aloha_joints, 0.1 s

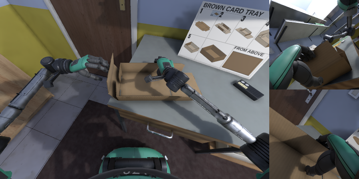R joints 31 39 -40 119 -6 -60 55, 575 -126 815, 46 5 -88, 88 4 47, 66, tips 16 9 124, 21 90 125, 4 90 125, -13 90 122, -27 92 108. L joints 34 45 -22 88 137 -77 -86, 482 148 879, 0 -79 -62, 1 62 -79, 63, tips 15 -8 124, 21 -86 126, 4 -86 125, -12 -86 122, -27 -88 109. Torso joints 182. Base. Head 0 44. Camera 166 1 1218, 56 0 -83, 0 -100 0
[0.591, 0.789, -0.380, 1.531, 2.386, -1.346, -1.494, 0.66, 0.015, -0.008, 0.124, 0.021, -0.086, 0.126, 0.004, -0.086, 0.125, -0.012, -0.086, 0.122, -0.027, -0.088, 0.109, 0.544, 0.675, -0.699, 2.072, -0.097, -1.041, 0.967, 0.69, 0.016, 0.009, 0.124, 0.021, 0.090, 0.125, 0.004, 0.090, 0.125, -0.013, 0.090, 0.122, -0.027, 0.092, 0.108, 0.182, 0.000, 0.000, 0.000, 0.001, 0.767]

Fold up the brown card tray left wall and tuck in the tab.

[0.594, 0.785, -0.383, 1.538, 2.381, -1.337, -1.487, 0.66, 0.015, -0.007, 0.124, 0.021, -0.086, 0.126, 0.004, -0.086, 0.125, -0.012, -0.086, 0.122, -0.027, -0.089, 0.109, 0.534, 0.675, -0.704, 2.065, -0.105, -1.033, 0.972, 0.92, 0.015, -0.013, 0.122, 0.021, 0.090, 0.124, 0.004, 0.090, 0.125, -0.013, 0.090, 0.122, -0.027, 0.091, 0.108, 0.182, 0.000, 0.000, 0.000, 0.000, 0.767]
